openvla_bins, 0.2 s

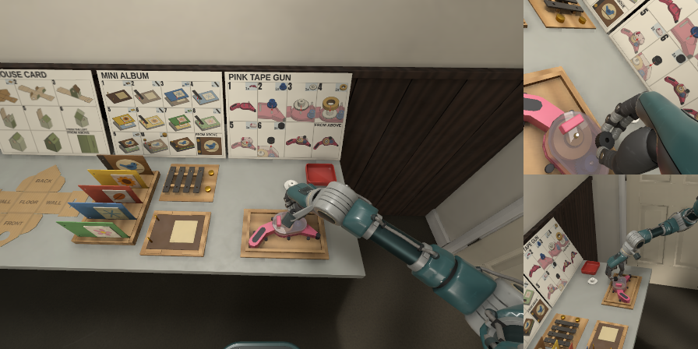R 99 111 714, 0 62 79, -42 -71 56, 17, tips 16 32 124, 23 65 126, 6 63 125, -10 41 57, -21 40 52. Base. Head 0 52. Camera 684, 0 -61 -79

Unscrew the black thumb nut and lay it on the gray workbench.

128 128 128 128 124 124 5 127 128 127 128 128 128 128 128 128 128 129 127 128 128 128 128 128 128 128 128
